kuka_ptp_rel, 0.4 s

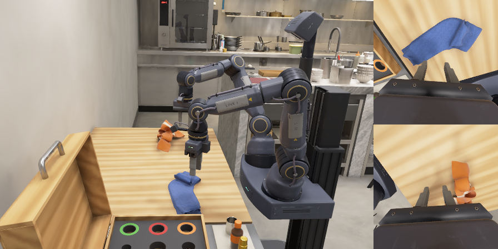R joints 20 24 47 92 -36 84 -41, 446 -185 986, -1 -2 -100, 96 -27 0, 34. L joints -8 14 -3 98 -21 71 -15, 435 244 964, 1 1 -100, -46 -89 -2, 44. Torso joints 425. Base. Camera 556 1242 1485, -8 -94 -33, -100 7 3

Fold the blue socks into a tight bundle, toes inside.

R: PTP_REL {A1 14.34, A2 -5.55, A3 -4.95, A4 1.35, A5 2.03, A6 -6.75, A7 0.90}
L: PTP_REL {A1 -7.45, A2 5.29, A3 5.42, A4 1.31, A5 -1.82, A6 -1.66, A7 1.55}
SET_torso({t1 0.9})
